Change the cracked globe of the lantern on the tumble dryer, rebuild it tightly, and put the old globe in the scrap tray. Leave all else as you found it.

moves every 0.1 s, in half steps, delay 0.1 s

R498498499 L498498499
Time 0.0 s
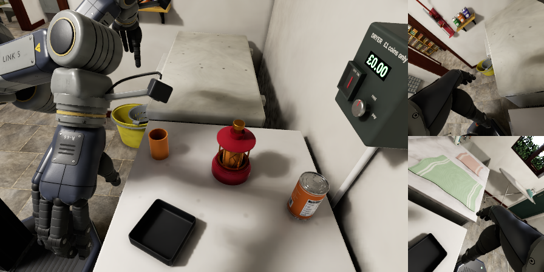C541 R465582299502600501486502401096t515488623i521606624m504606625r487607622l472604602e399559351 L451579434501600500528500404096t515512623i521394624m504394625r487393622l472396602e409575370

R498494499 L498494499
R496482499e502482497 L497482500e502482501
R496466499e501466498 L496466499e500466500
R496452499e502454497 L496452499e502456501
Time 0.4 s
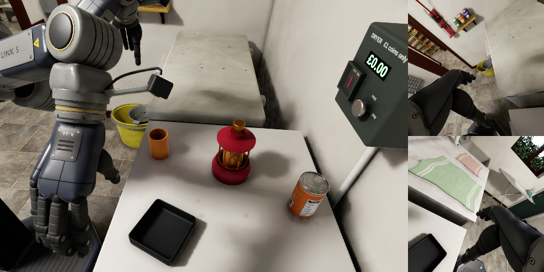C541 R465579299502600501486502401096t515488623i521606624m504606625r487607622l472604602e399557351 L452576434500600500528500404096t515512623i521394624m504394625r487393622l472396602e410574370

R496448499e505452496 L496446499e503452502
R498448499e505452496 L498448499e504450501
R498456499e503458495 L498456499e502458501
R498460499e502458497 L498460499e500460500
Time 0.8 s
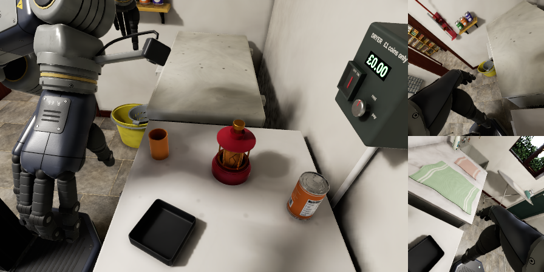C541 R465569299502600501486502401096t515488623i521606624m504606625r487607622l472604602e399547351 L451565434501600500528499404096t515512623i521394624m504394625r487393622l472396602e410564370

R497460498e502460497 L497460500e500460500
R497462500e502462497 L497462498e500462500
R496472499e500468497 L496472499e497468500
Re500480497 L497486498e496482499
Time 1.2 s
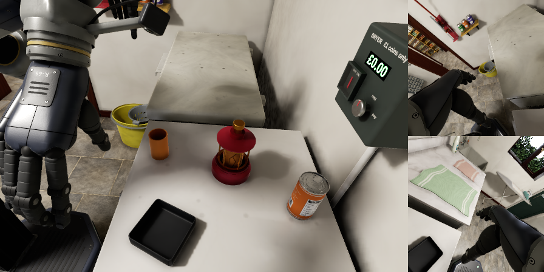C541 R465560299502600501486502401096t515488623i521606624m504606625r487607622l472604602e399539351 L451557433500600500528499404096t515512623i521394624m504394625r487393622l472396602e410555370

L498496499
hold
hold
R498496499
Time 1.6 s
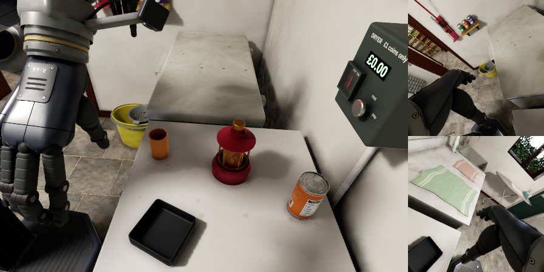C541 R465560299502600501486502401096t515488623i521606624m504606625r487607622l472604602e399537351 L452557434500600500528499404096t515512623i521394624m504394625r487393622l472396602e409553370

hold
L497496500501500498500
L503494500501502496500
L510492502503506492500e503506509
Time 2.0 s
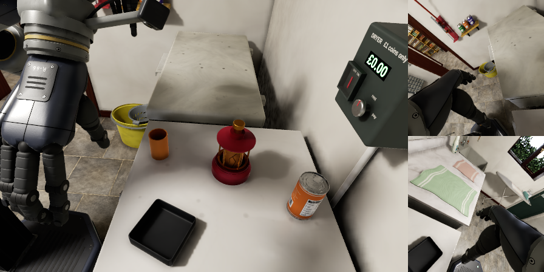C541 R465560299502600501486502401096t515488623i521606624m504606625r487607622l472604602e399536351 L452556434501600500528500404096t515512623i521394624m504394625r487393622l472396602e409553370

L518488503502510490500e504512515
L525484503503512485500e506514519
L532478503505516482500e505514521
L539474500508520479500e504518522
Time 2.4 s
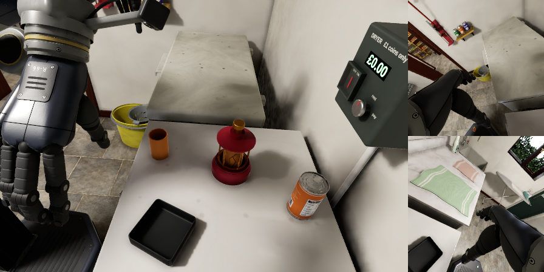C541 R465560299502600501486502401096t515488623i521606624m504606625r487607622l472604602e399536351 L457554434510599502520500402096t515512623i521394624m504394625r487393622l472396602e410555373

L542470495509526477500e505520528
L547464489510530475500e504524532
L553460481511534474500e505524535
L555458470514538473500e503526538
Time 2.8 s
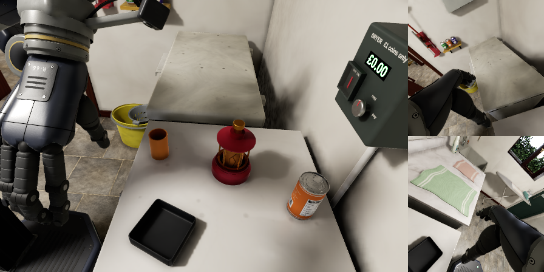C541 R465560299502600501486502401096t515488623i521606624m504606625r487607622l472604602e399536351 L468547433528596504500505400096t515512623i521394624m504394625r487393622l472396602e411559378

L555460456514542473500e500528542
L553460442516548474500e498528545
L549462427517552475500e496530548
L543468413516554477500e496528551
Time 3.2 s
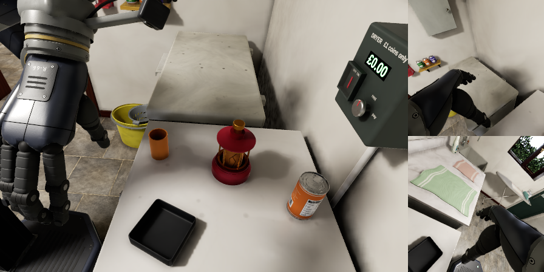C541 R465560299502600501486502401096t515488623i521606624m504606625r487607622l472604602e399536351 L481538422547588502469519407096t515512623i521394624m504394625r487393622l472396602e411565387

L537474409513554478500e496526558
L526478413513550478500e496524565
L515482425510542478500e497520571
L509484445505534479500e498514579
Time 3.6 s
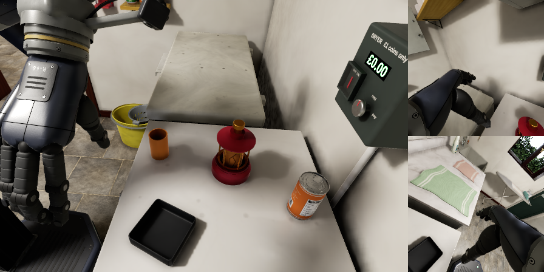C541 R465560299502600501486502401096t515488623i521606624m504606625r487607622l472604602e399536351 L489533403559580491441536427096t515512623i521394624m504394625r487393622l472396602e411571400

L506486467499524480500e497506585
L505492486497516481500e492502592
L500500500493512483500e487500596
L497512508492508487500e481498594
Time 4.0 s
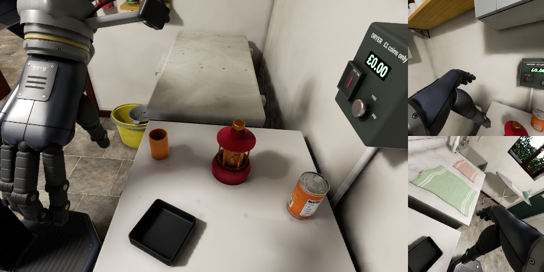C541 R465560299502600501486502401096t515488623i521606624m504606625r487607622l472604602e399536351 L491531396568571481436545437096t515512623i521394624m504394625r487393622l472396602e410572418

L496524509490508493500e475494588
L493536510490508498500e469494583
L488548511487506501500e463494577
L483556510485506507500e461494573
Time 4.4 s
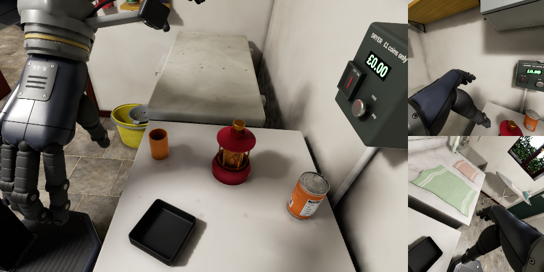C541 R465560299502600501486502401096t515488623i521606624m504606625r487607622l472604602e399536351 L491537398570566472434543438096t515512623i521394624m504394625r487393622l472396602e405572437

L480564511485506511500e459492566
L476566513484504513500e456492560
L474568513484502513500e453492553
L471566514482500515500e455492547
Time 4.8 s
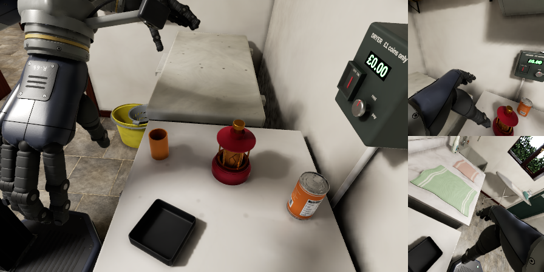C541 R465560299502600501486502401096t515488623i521606624m504606625r487607622l472604602e399536351 L487552401563567461430529435096t515512623i521394624m504394625r487393622l472396602e395571452

L470562515482498515500e458492539
L471558514485498514500e463494533
L472552512485498514500e466494528
L473544511486496512500e470494523
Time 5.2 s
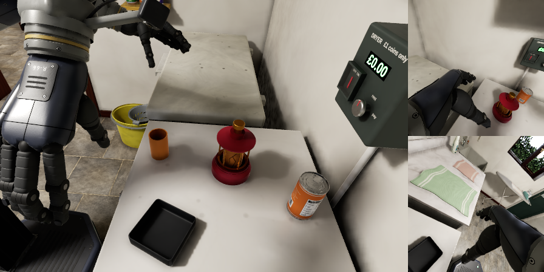C541 R465560299502600501486502401096t515488623i521606624m504606625r487607622l472604602e399536351 L480566404557568454428513432096t515512623i521394624m504394625r487393622l472396602e385570461

L474536509488496511500e475494519
L478528507491496509500e481494513
L484520506493498507500e486496510
L489512502e491498506
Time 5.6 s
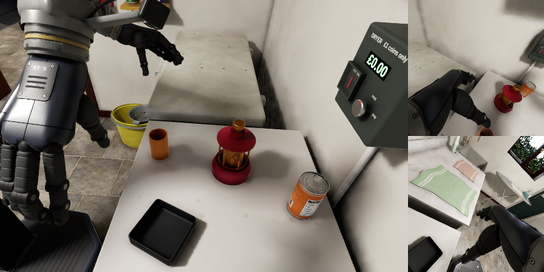C541 R465560299502600501486502401096t515488623i521606624m504606625r487607622l472604602e399536351 L476573406553568450430502429096t515512623i521394624m504394625r487393622l472396602e379569465

L493506500499500502500e498498503
hold
hold
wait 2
L497496498
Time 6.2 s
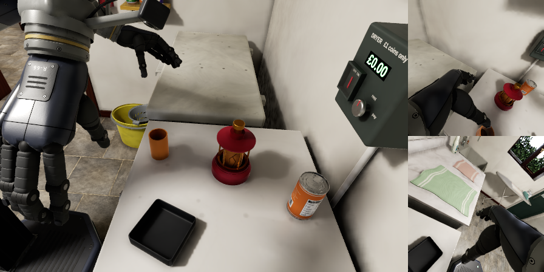C541 R465560299502600501486502401096t515488623i521606624m504606625r487607622l472604602e399536351 L475575406552568449430500429096t515512623i521394624m504394625r487393622l472396602e378569466

L495496497
hold
hold
hold
B503502501
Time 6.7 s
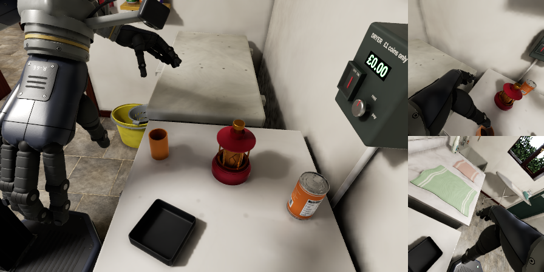C541 R465560299502600501486502401096t515488623i521606624m504606625r487607622l472604602e399536351 L475574406552568449430500429096t515512623i521394624m504394625r487393622l472396602e378569466

B511506504
B522512509
B533518513
B542523516
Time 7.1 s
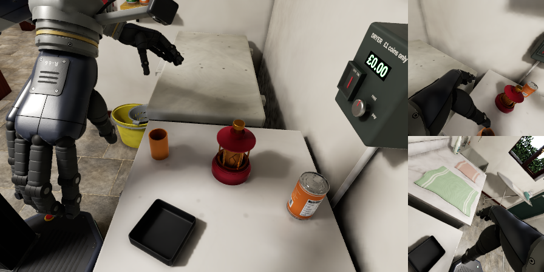C541 R472559304502600502488502401096t515488623i521606624m504606625r487607622l472604602e408536355 L479573411553568450431501428096t515512623i521394624m504394625r487393622l472396602e385569470

B546525517
B546526518
B543524517
L488492496 B538521515
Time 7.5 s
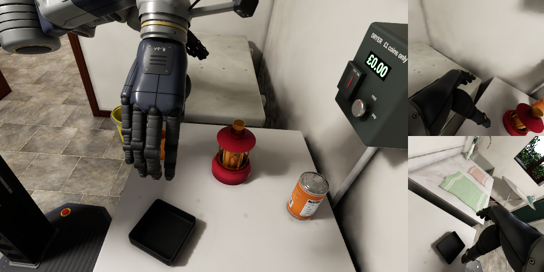C541 R496560318501600501492502400096t515488623i521606624m504606625r487607622l472604602e425536365 L498575425555568452434500425096t515512623i521394624m504394625r487393622l472396602e396569479

B529516511
B518510507
hold
hold
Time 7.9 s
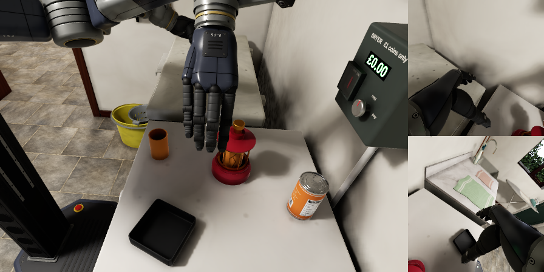C541 R511560330501600501496501400096t515488623i521606624m504606625r487607622l472604602e438536374 L509575437557568454437500422096t515512623i521394624m504394625r487393622l472396602e406569487

hold
hold
hold
hold
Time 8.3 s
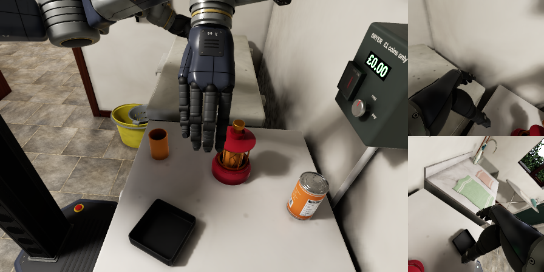C541 R509559329502600502496502400096t515488623i521606624m504606625r487607622l472604602e438536374 L507574436557568454437500422096t515512623i521394624m504394625r487393622l472396602e406569486

hold
hold
hold
hold
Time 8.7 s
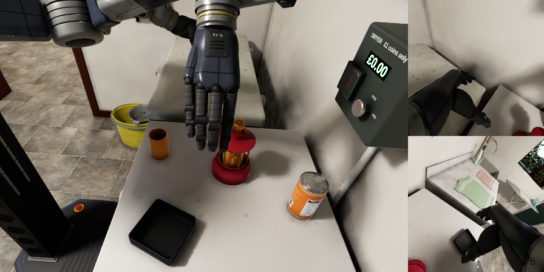C541 R510560330501600502496502400096t515488623i521606624m504606625r487607622l472604602e439536374 L509574437557568454437500422096t515512623i521394624m504394625r487393622l472396602e406568486

hold
Lt500504499i500495498m500498499
Lt498512494i500491495m500491495r500495497l500498499
Lt501519489i500480487m500483489r500487492l499491494
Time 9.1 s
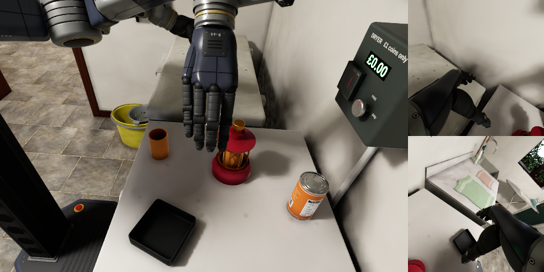C541 R510560329501600502496502400096t515488623i521606624m504606625r487607622l472604602e439536374 L508574437557568454437500422096t515513623i521393624m504393625r487393622l472396602e406569486

Lt501519487i500480485m500481487r500483489l499487490
Lt502514488m500488490r500482487l498482483
Lt499507493i500493492m500491492r500489491
Lt500503497r500493494
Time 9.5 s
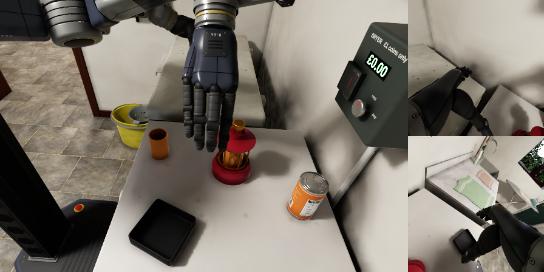C541 R510560329502600502496502400096t515488623i521606624m504606625r487607622l472604602e439536374 L508574437557568454437500422096t516534610i521373610m504374612r487376611l471383593e406568486

Lt498501499i500499499r500497497l499497496
Lt500500499
Rr500498500
Ri501500500m501500500r500475500l501490505
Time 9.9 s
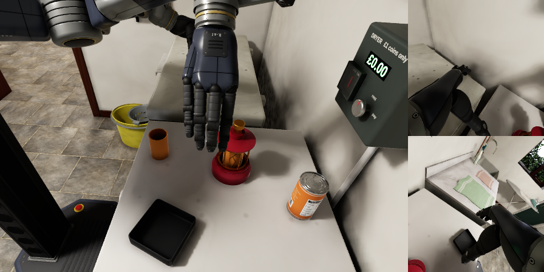C541 R510560329501600502496502400096t515488623i521606624m504606625r487606622l472604602e439536374 L509574437557568454437500422096t515536606i521370607m504370608r487369605l470377585e406569486

Ri502500500m502500500r501445484l504460505
Rr502440459l507438484
Ri502500500r503460446l506447457
Rr501486460l503473455
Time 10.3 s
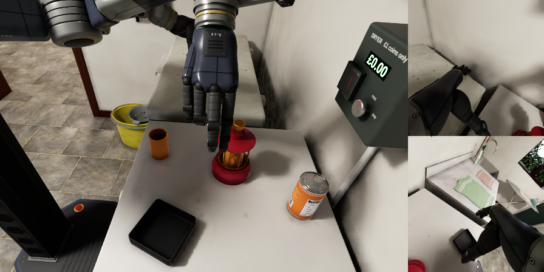C541 R510560329501600502496502400096t515488623i523605624m506606625r489546595l477552600e439536374 L508574437557568454437500422096t515536606i521370607m504370608r487369605l470377585e406569486

Rr501498482l500496471
Rr500500495l500500493
Rl501500498
Rl501500498
R500498497503498500500l501500498
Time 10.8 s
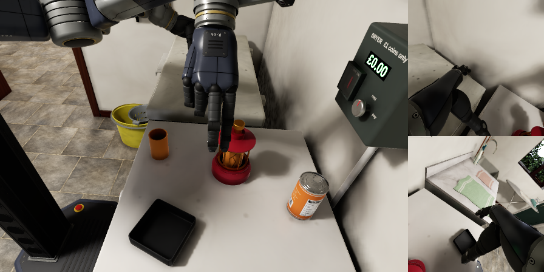C541 R510560329501600502496502400096t515488623i524605624m506606625r490540566l479538562e439536374 L508574437557568454437500422096t515536606i521370607m504370608r487369605l470377585e406569486

R503498495506496499500e507504490
R506496495507494497500l500501499
R507494493508492496500e511510484
R512492494511490495500e512514479
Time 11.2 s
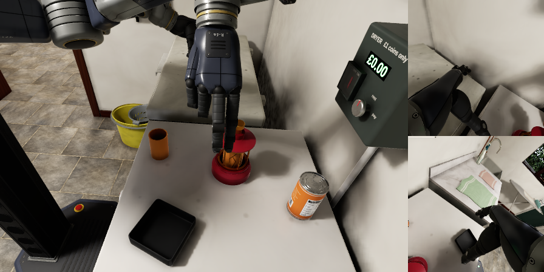C541 R511559329503600505499505400096t515488623i524605624m506606625r490540566l479539560e439537373 L509574437557568454437500422096t515536606i521370607m504370608r487369605l470377585e406569486

R513492495512486494500e516514477
R517488497513482492500e514514476
R518484498513478492500e518514471
R520484499513476492500e517516468
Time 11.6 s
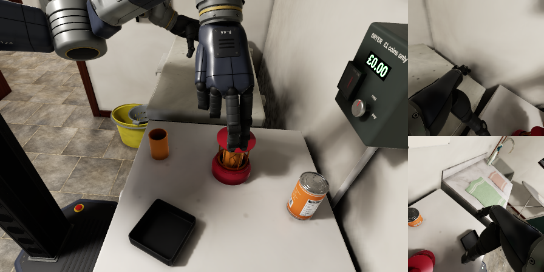C541 R516557329507599516514515402096t515488623i524605624m506606625r490540566l479539560e443541367 L508574437557568454437500422096t515536606i521370607m504370608r487369605l470377585e406568486

R522480503512472489500e516518467
R521476508511466488500e515520464
R519474511509462487500e516522460
R519472515508458486500e515522457
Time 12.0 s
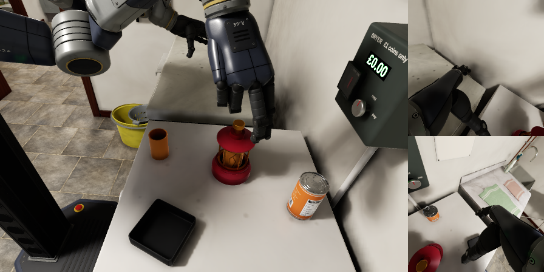C541 R521552332509596525539520410096t515488623i524605624m506606625r490540566l479539560e446545359 L509574437557568454437500422096t515536606i521370607m504370608r487369605l470377585e406568486

R517470521506454485500e515522454
R513468526503450485500e514522451
R507460525500452483500e514520444
R501450516496460478500e516518435
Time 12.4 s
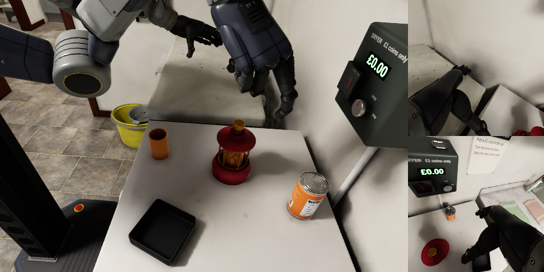C541 R525545337510595530570515430096t515488623i524605624m506606625r490540566l479539560e449550348 L509574437557568454437500422096t515536606i521370607m504370608r487369605l470377585e406569486

R496442502493474475500e516514428
R489440495493488475500e514508424
R483446493493496478500e512502423
R480460498493496483500e508502422
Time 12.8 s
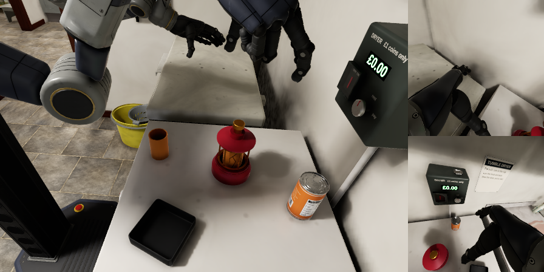C541 R524532337523594525579497439096t515488623i524605624m506606625r490540566l479539560e452552332 L508574437557568454437500422096t515536606i521370607m504370608r487369605l470377585e406568486

R476476503490494486500e504502425
R472492509490492490500e498502426
R469510513488490496500e494502428
R466526513487490501500e492500431
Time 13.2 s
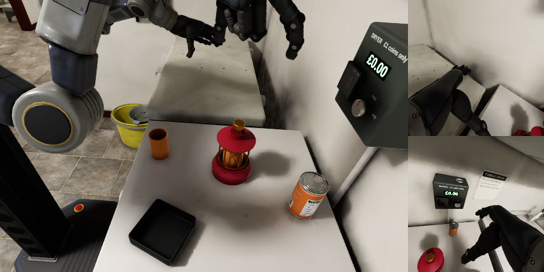C541 R520530339529594519581487443096t515488623i524605624m506606625r490540566l479539560e452552320 L509574437557568454437500422096t515536606i521370607m504370608r487369605l470377585e406569486

R463538511488490506500e490500434
R460548509489490509500e486498439
R459554506488490511500e484498443
R457558502488492514500e484498450
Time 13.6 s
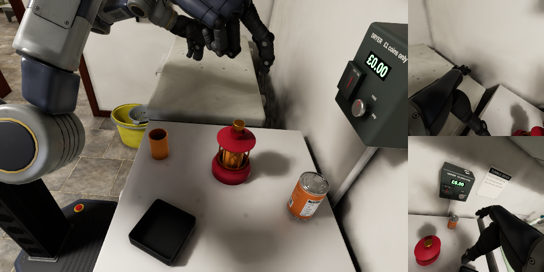C541 R512540341523596512586485451096t515488623i524605624m506606625r490540566l479539560e449552306 L509574437557568454437500422096t515536606i521370607m504370608r487369605l470377585e406569486

R457558499490492515500e483498454
R459558496491494516500e484498460
R460556494493494517500e485498465
R461550493494496515500e486498471
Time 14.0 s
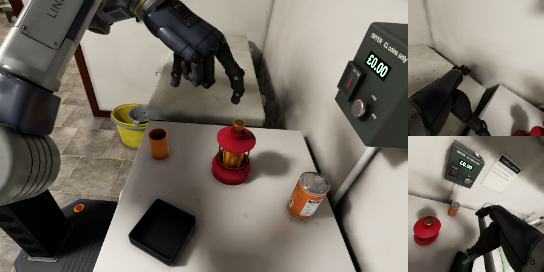C541 R503553341512599505589491456096t515488623i524605624m506606625r490540566l479539560e446552295 L508574437557568454437500422096t515536606i521370607m504370608r487369605l470377585e406568486

R464542492494498513500e488496475
R470534494495498511500e490496479
R477526494496498509500e493496485
R483518493497498508500e494498491
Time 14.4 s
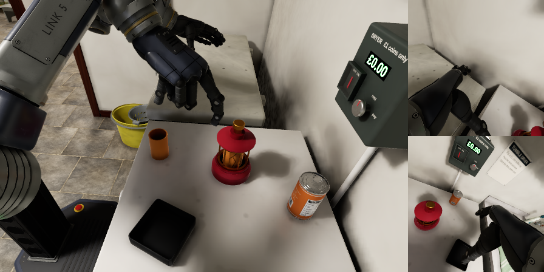C541 R495562340503600501591498458096t515488623i524605624m506606625r490540566l479539560e443552289 L508574436557568454437500422096t515536606i521370607m504370608r487369605l470377585e406569486

R489510495e497502498
R494502498
hold
hold
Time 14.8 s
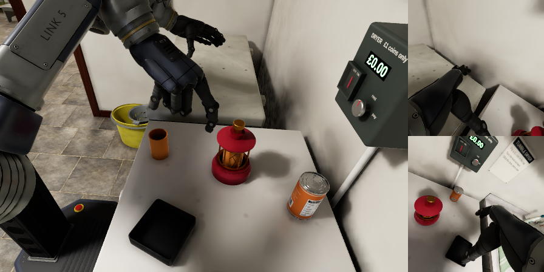C541 R494564339500600500591500459096t515488623i524605624m506606625r490540566l479539560e442552288 L508574437557568454437500422096t515536606i521370607m504370608r487369605l470377585e406569486

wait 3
R497498498
hold
hold
R500498500t500501500i500499500m500499500 L500500497t500499501i500501501m500501501r500501501l500500501
R510498500t500509501i500488501m500491500e505480493 L505510486500506500500t500493507i500505505m500509508r500509508l502505506
R520500499t500512501i500485501m500488500e506470487 L509522472500514500500t500490509m500510509r500510509
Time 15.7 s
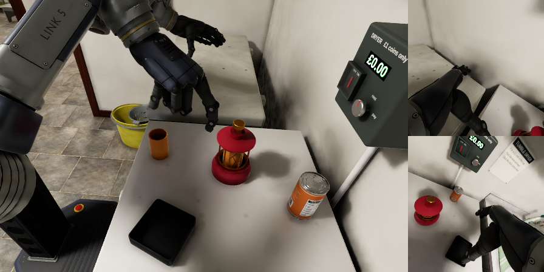C541 R494564339500600500591500459096t515488623i524604625m506606625r490540566l479539560e442552288 L509574436557568454437500423096t515536607i521371608m504370608r487370605l470377586e406569486

R525518496t500515501i500487500m500488500e502486494 L516534455498524499500i500506505m500505504r500505504
R524534497t500512500i500489500m500488500e496508499 L522544444498530499500t500498502i500507505m500504503r500504502l501503503
R518534498500500500500t500511500i500488500m500488500e494512501 L523548438498532499500
R511526498500506500500t500514500i500488500m500488500 L525550437498532499500t500501499
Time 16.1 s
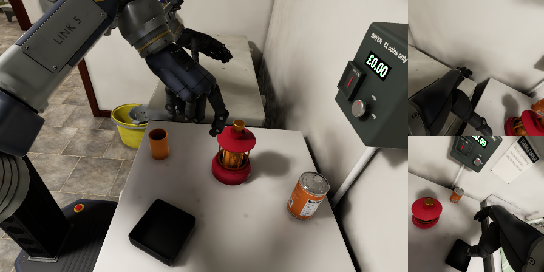C541 R500568339500600500591500459068t515505624i524587625m506590625r490540566l479539560e442550287 L513583426547568443423500436096t515527615i521379614m504379616r487378612l472382592e408569485

R504514498500532500500t500506500i500495500m500488500 L522544444498528499500t500499501
R498504499500560500500t500504500i500496500m500495500e531488546 L519538452498524499500t500499500
R498498503500566500500t500503500m500496500e540444533 L518536454498524499500t500498501i500503501m500502500
R497498500498542499500e528442509 L521542446498528499500i500500499m500500499
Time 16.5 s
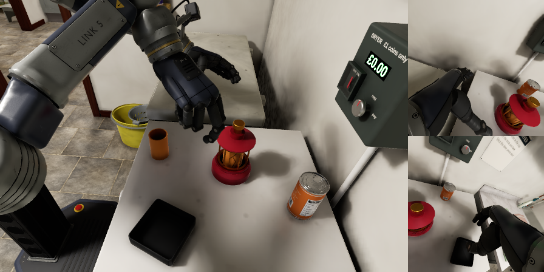C541 R501571339499600500575501434049t515514624i524578625m506578625r490540566l479539560e445550291 L517593413535567434412499453096t515527615i521381616m504380617r487380613l472383593e413568484

R497496498498516499500i500498500m500497500 L523548438498532499500i500499500m500499500e562464495
R497498498t501510498i499494499m500493498r500500498l500500498 L525552432498534499500m500499500e576450489
Rt500504500i500498500m500498500r500500499l501500500 L526548435498532499500e586436482
Rt500499500i500501500m501501500r500500501l500500501 L519538448498524499500e582432477
